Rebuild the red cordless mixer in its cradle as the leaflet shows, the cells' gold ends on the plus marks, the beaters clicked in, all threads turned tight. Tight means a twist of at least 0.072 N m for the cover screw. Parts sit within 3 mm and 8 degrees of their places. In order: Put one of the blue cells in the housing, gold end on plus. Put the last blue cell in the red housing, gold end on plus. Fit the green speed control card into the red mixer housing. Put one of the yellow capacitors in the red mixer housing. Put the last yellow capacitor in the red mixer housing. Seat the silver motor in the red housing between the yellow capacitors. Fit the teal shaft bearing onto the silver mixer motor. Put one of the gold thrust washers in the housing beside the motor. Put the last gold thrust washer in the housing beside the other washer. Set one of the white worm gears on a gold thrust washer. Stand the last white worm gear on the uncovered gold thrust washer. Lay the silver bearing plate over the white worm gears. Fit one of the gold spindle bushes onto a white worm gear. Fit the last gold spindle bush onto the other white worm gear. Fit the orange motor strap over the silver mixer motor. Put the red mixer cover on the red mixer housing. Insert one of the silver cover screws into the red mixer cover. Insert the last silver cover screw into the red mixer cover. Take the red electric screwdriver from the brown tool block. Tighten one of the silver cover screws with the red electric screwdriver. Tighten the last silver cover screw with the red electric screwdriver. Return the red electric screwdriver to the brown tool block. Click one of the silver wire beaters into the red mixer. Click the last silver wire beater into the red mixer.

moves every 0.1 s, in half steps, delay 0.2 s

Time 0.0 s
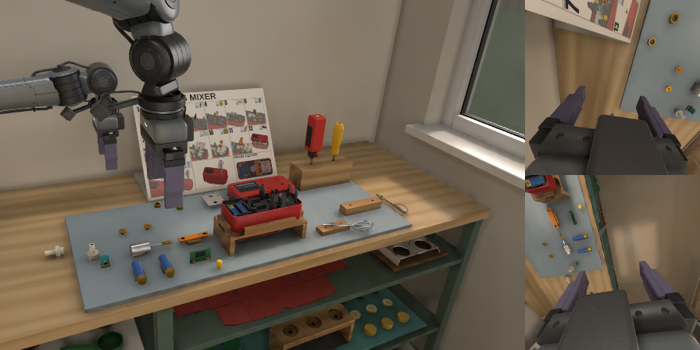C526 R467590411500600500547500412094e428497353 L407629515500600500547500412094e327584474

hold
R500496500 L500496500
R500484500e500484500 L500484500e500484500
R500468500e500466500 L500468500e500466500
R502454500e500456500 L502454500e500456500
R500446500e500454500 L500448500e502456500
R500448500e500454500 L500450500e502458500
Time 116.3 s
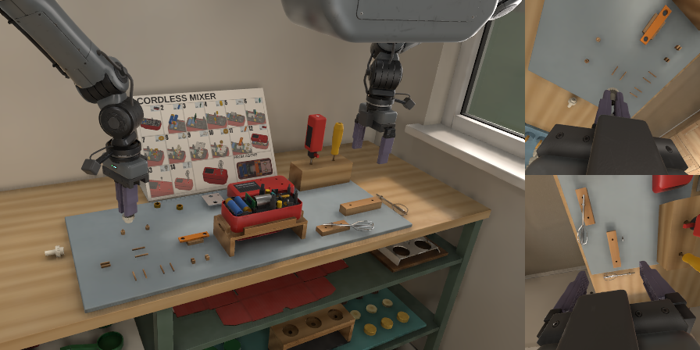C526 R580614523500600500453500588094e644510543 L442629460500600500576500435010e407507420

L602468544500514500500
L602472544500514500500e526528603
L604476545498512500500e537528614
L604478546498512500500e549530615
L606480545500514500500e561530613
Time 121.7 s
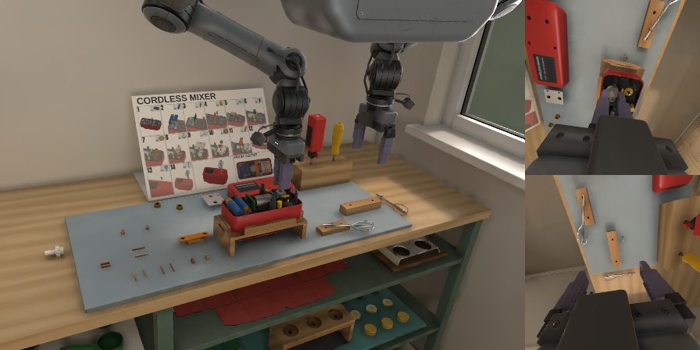C526 R580614523500600500453500588094e644510543 L522625494500600500547500412016e454523489

L440452480e437456484
L410468471e416464459
L395486463e402470436
L387500461500500498500e396474413
L389510463503500494500e396474393
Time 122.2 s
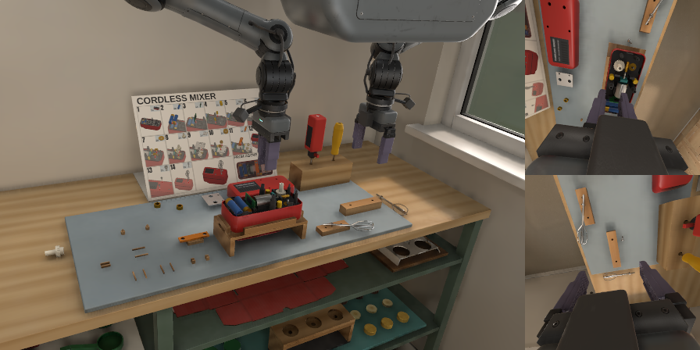C526 R580614523500600500453500588094e644510543 L505612489500600500547500412026e435513481

L389520465503502492500e405476380
L389524465505502492500e420474371
L391526465505500492500
L393528465505502492500
L393532465505502490500e467490368
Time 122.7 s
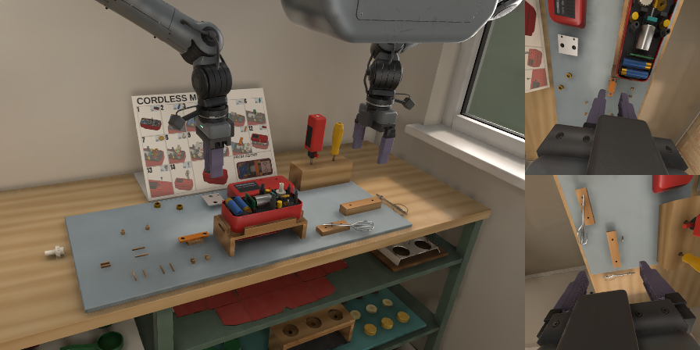C526 R580614523500600500453500588094e644510543 L475616479506600503546500411026e411506448

L393534463505502490500e480492379
L393536463505502490500
L395538467505502490500
L395540467505502490500e502502440
L397540466505502490500e502502456
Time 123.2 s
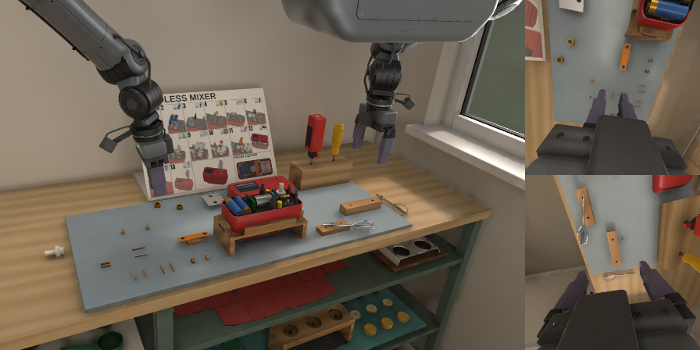C526 R580614523500600500453500588094e644510543 L445626469514599507545499411026e406503419

L397540464505500490500
L397540468507500491500
L397542468507502489500
L401544468505502488500
L408542473505502488500
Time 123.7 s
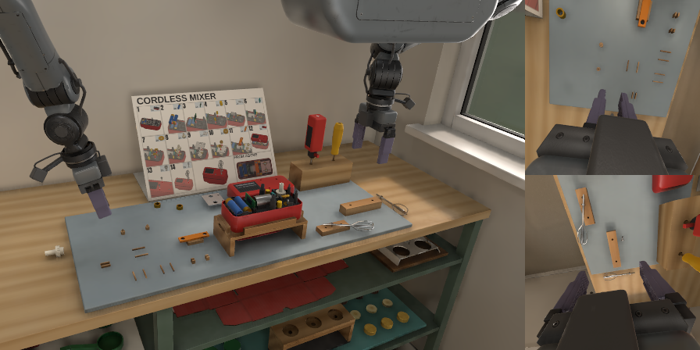C526 R580614523500600500453500588094e644510543 L416637460524596511544500410026e407506414

L418538474505502490500
L432532477505500492500
L447526483505500492500
L465520488503500494500
L480512494502500496500
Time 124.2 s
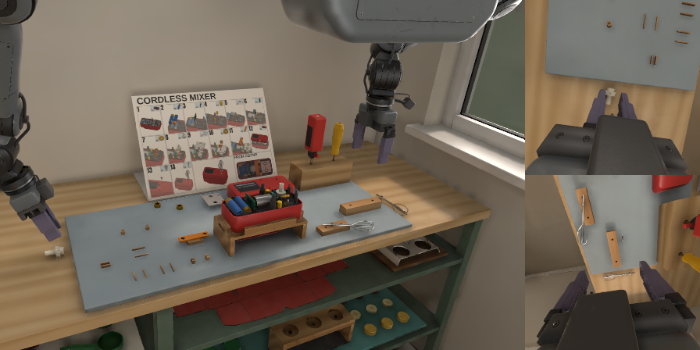C526 R580614523500600500453500588094e644510543 L394647453534593516542500409026e411519422

L492506497
hold
hold
hold
L498500500
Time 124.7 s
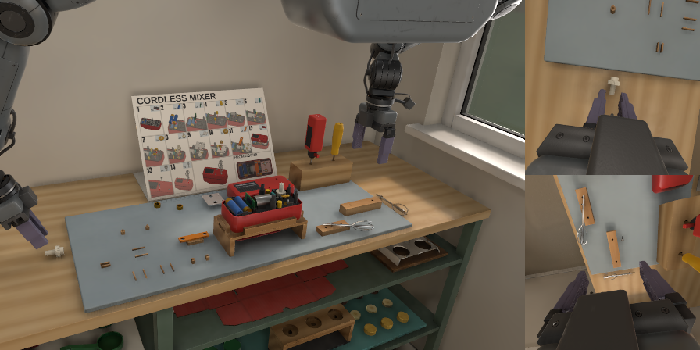C526 R580614523500600500453500588094e644510543 L390650452537591517542500409026e413523424

hold
hold
hold
L502508500
L502516500
L504522500
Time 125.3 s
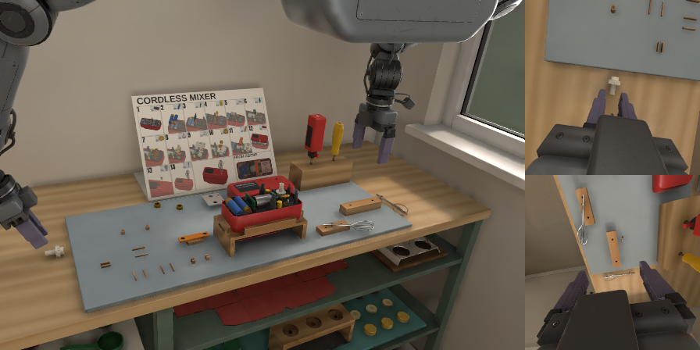C526 R580614523500600500453500588094e644510543 L390650452537591517542500409026e413523425

L502522500
L502522500
L500522500
L500522500
L500520500
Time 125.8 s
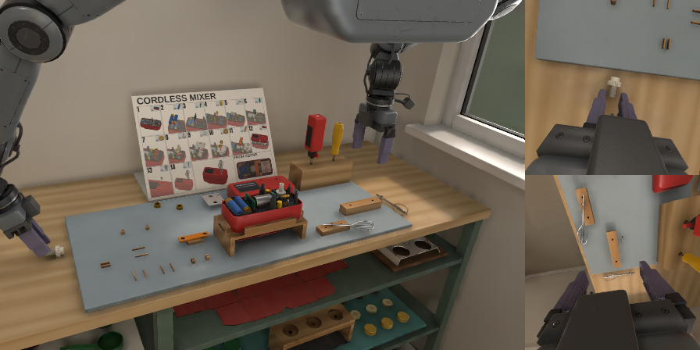C526 R580614523500600500453500588094e644510543 L390656452537591517542500409026e418531428

L500514500
L500508500500498500474
L500504502
hold
hold
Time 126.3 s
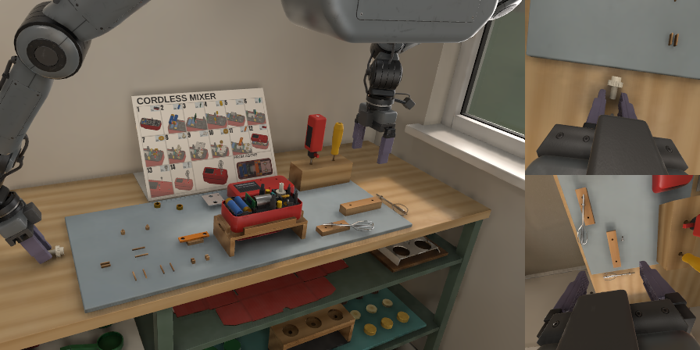C526 R580614523500600500453500588094e644510543 L391660452537591517543500410026e422536429

hold
hold
L500498500
L500488500
L500476500498496504500
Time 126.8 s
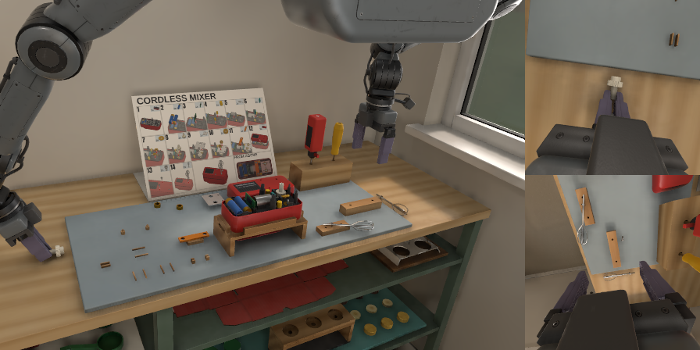C526 R580614523500600500453500588094e644510543 L391660452537591517543500409009e421536429

L502472500495482510500
L510472503490468515500
L523470506484454521500e465424446
L535466512480446524500
L545468513476444524500
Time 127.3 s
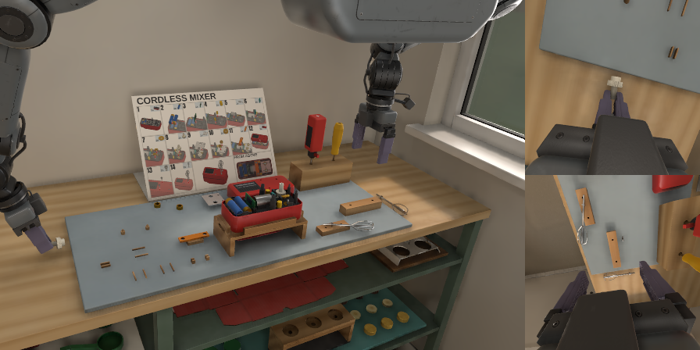C526 R580614523500600500453500588094e644510543 L393652452522596517562499422009e411519418

L551470511472442521500
L553472511470442517500
L555472510469444513500
L561474510469444511500
L563474510467444509500e504516559
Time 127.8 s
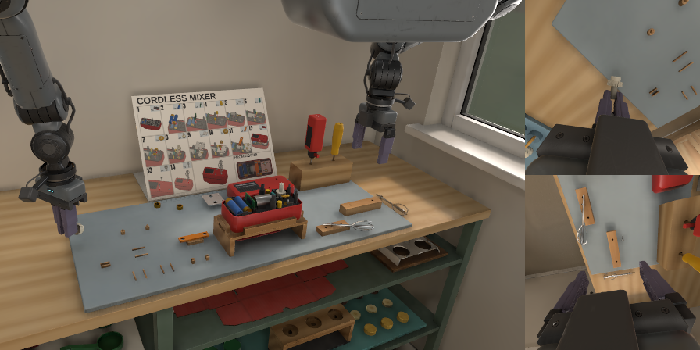C526 R580614523500600500453500588094e644510543 L407644455499600496594499466009e409512416

L567474509466444503500
L569474511466446499500
L573474509466446495500
L577474512467446493500
L579474514467446489500
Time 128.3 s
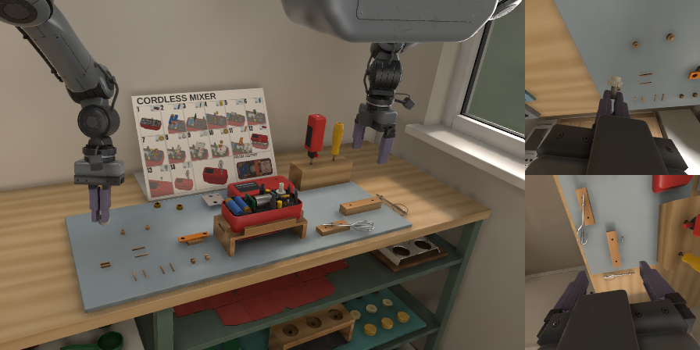C526 R580614523500600500453500588094e644510543 L425636458507594467598499518009e411518431

L583474516469446487500e518512558
L585474516472446483500e513496556
L584472520474448481500e510492545
L586474523476448480500e507494529
L586474525480450478500e503504506
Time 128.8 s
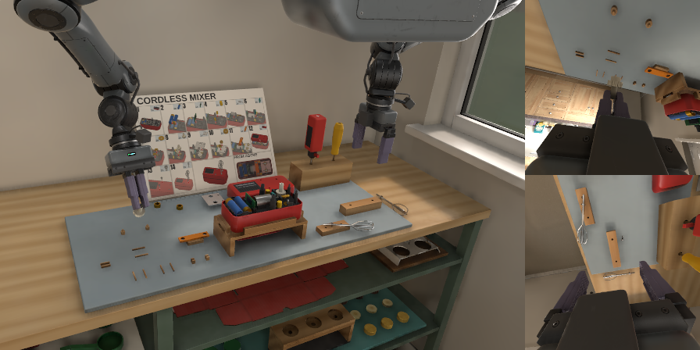C526 R580614523500600500453500588094e644510543 L448629462539579453577500564009e416520445

L588472525482450476500e502516484
L592472525484450474500
L592474529489452473500
L593474531491454473500
L595474534492456475500
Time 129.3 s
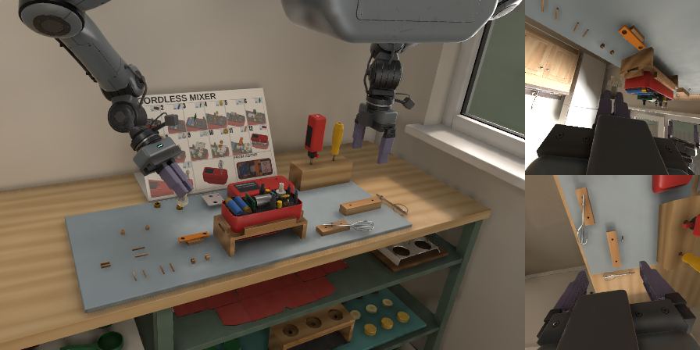C526 R580614523500600500453500588094e644510543 L472621469574559467540500592009e416524441

L595476534496458478500e513542433
L589480531500466482500e531562427
L580484526499476486500e551580429
L578484526501482490500e570590439
L590486527501490494500e597598455
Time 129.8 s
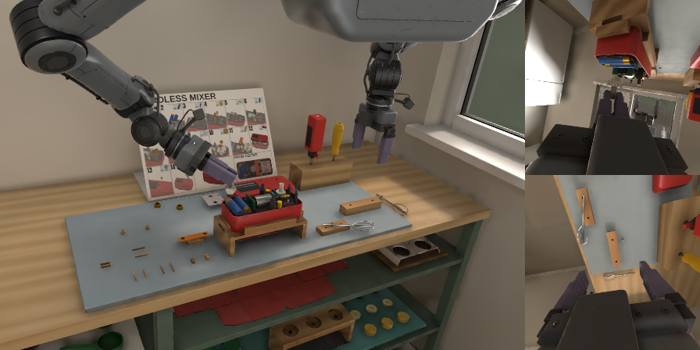C526 R580614523500600500453500588094e644510543 L497615478590543492509501600009e423539425

L602490528e619600478
L598494528e617584496
L582502524e594556507
L558514520e549526515
L537522514e512506517
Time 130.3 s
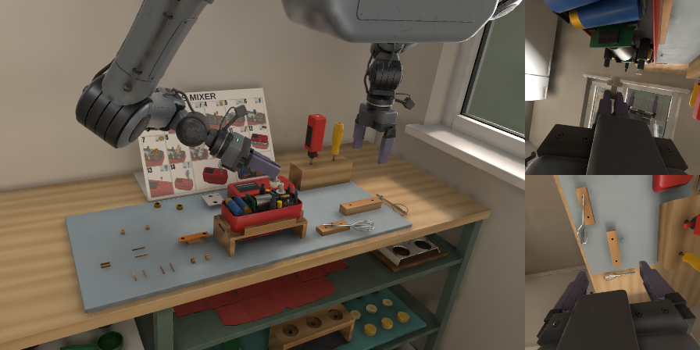C526 R580614523500600500453500588094e644510543 L522613484591540496504500600009e451562419

L516522506e497498512
L506518501e493496505
L500510500e494496501
hold
hold
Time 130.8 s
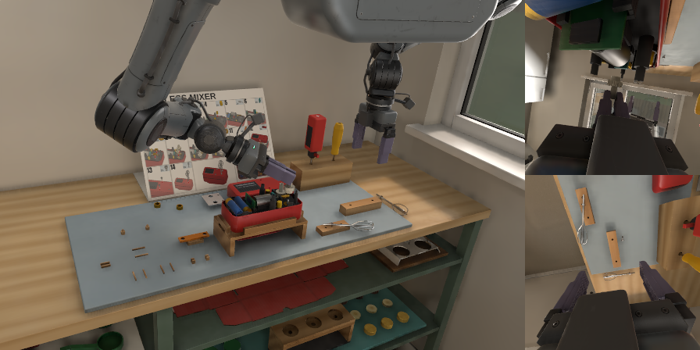C526 R580614523500600500453500588094e644510543 L527618486591541496504500600009e452562423

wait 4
L500504500
L500508502e491496505
L500510502e487494509
L498512502e491494507
L500512500e497496506
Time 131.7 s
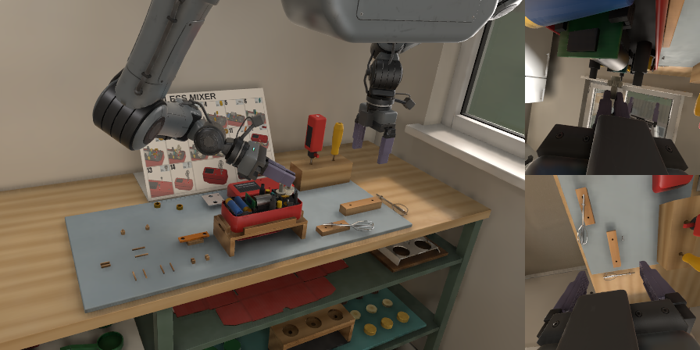C526 R580614523500600500453500588094e644510543 L527619486591541496504500600009e451562424

L500510500
L500508500
L500506500
hold
hold
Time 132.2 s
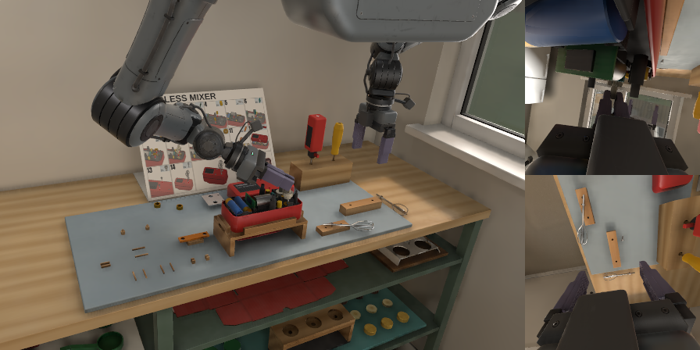C526 R580614523500600500453500588094e644510543 L527622486591541496504500600009e451561425

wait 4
L500502500
hold
hold
L500502500
L500506500
L500506500
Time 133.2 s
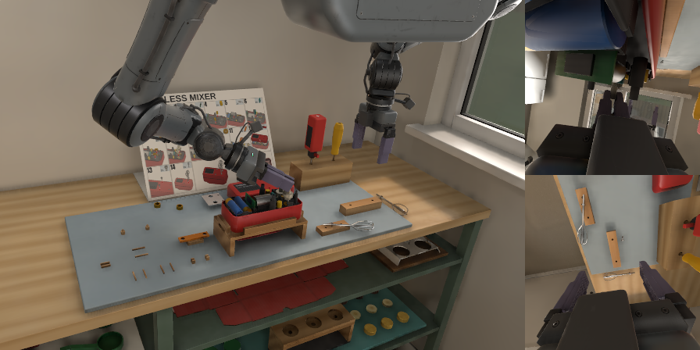C526 R580614523500600500453500588094e644510543 L527622486591541496504500600009e451561425

L500506500
L500504500
hold
hold
hold
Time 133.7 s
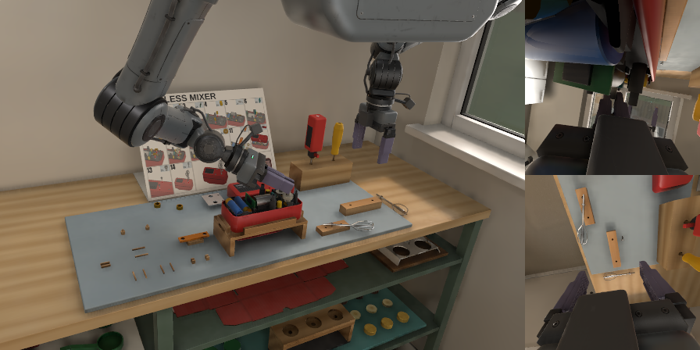C526 R580614523500600500453500588094e644510543 L527623486591540496504500600009e451562426

hold
L498500500
hold
hold
L498502500
L498504500
L500504500
L500504500
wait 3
